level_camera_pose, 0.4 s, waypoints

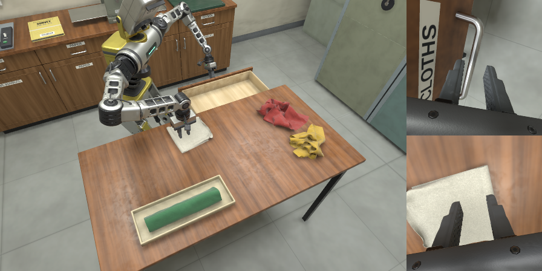R -87 933 805, 0 100 0, -87 0 -50, 32. L 72 1129 1488, 20 88 -42, -38 47 80, 27. Base. Camera 1845, 0 76 65, 100 -1 0
R478733451500600500413500450032 L518782622520588458462547580027 B500500500

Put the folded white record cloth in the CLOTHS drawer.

L519771622518589459468545583030
